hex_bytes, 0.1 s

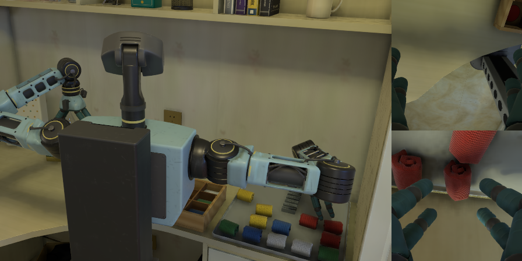R 454 717 1117, 40 91 -9, 20 0 98, 47, tips 19 -32 131, 19 31 131, -19 31 131, -19 -31 131. L -415 518 1284, 0 100 0, 97 0 -25, 112, tips 19 66 131, 19 -66 131, -19 -66 131, -19 66 131. Base. Camera 808, 1 37 93, 100 -3 0

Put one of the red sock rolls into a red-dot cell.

7F37FD804800800800936800800800800800800800800800800800800800800800800800800000800800800800800800800800800800800800800800800
